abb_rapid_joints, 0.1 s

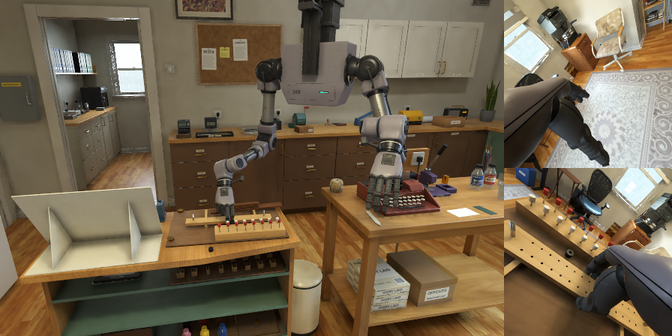R joints -10 4 97 28 -58 -43, 394 -231 878, 0 0 -100, 81 59 0, 38, tips 15 20 124, 23 73 125, 5 74 125, -11 40 61, -27 38 56. L joints 6 21 119 18 -86 10, 488 350 1125, 0 0 -100, -100 0 0, 96, tips 15 12 123, 26 -105 124, 5 -106 125, -16 -106 122, -40 -102 103. Torso joints 666. Base. Camera 1371 437 1478, -83 -47 -30, -49 87 -1
T_ROB_R: MoveAbsJ [-9.7,4.1,96.9,28.4,-58.2,-43.3], vmax, fine, tool0;
T_ROB_R: g_MoveTo 38.2;
T_ROB_R: Set_thumb [14.7,20.4,124.2];
T_ROB_R: Set_index [22.9,73.5,125.3];
T_ROB_R: Set_middle [5.0,73.6,124.9];
T_ROB_R: Set_ring [-11.4,40.1,61.4];
T_ROB_R: Set_little [-27.1,37.7,55.9];
T_ROB_L: MoveAbsJ [5.7,21.4,118.8,18.2,-85.7,10.2], vmax, fine, tool0;
T_ROB_L: g_MoveTo 96.0;
T_ROB_L: Set_thumb [15.0,12.0,123.1];
T_ROB_L: Set_index [25.9,-105.4,124.4];
T_ROB_L: Set_middle [5.0,-106.2,125.3];
T_ROB_L: Set_ring [-16.1,-106.4,121.7];
T_ROB_L: Set_little [-39.7,-102.0,103.2];
Set_torso [665.7];
Set_base [0.0,0.0,0.0];

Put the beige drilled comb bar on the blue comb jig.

T_ROB_R: MoveAbsJ [-9.8,4.1,97.2,28.4,-58.3,-43.2], vmax, fine, tool0;
T_ROB_R: g_MoveTo 23.4;
T_ROB_R: Set_thumb [17.8,48.2,116.2];
T_ROB_R: Set_index [21.9,57.8,121.5];
T_ROB_R: Set_middle [5.0,57.9,120.0];
T_ROB_R: Set_ring [-11.4,40.1,59.8];
T_ROB_R: Set_little [-27.1,37.7,54.5];
Set_base [0.0,-0.1,0.0];
